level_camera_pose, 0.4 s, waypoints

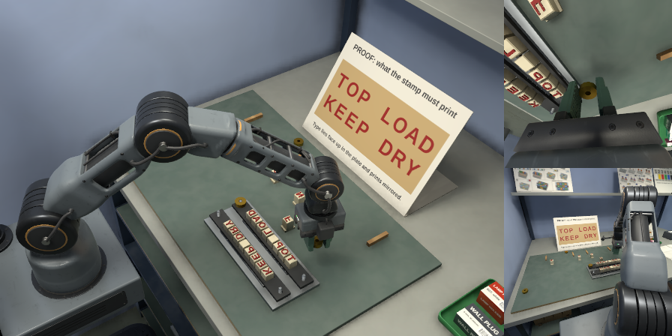R 139 989 818, 0 100 1, 97 0 25, 27. Base. Camera 1070, 0 69 73, 100 0 0
R535747455500600501597500525027 B500500500

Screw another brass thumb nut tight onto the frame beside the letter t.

R529748441500600501551499586000
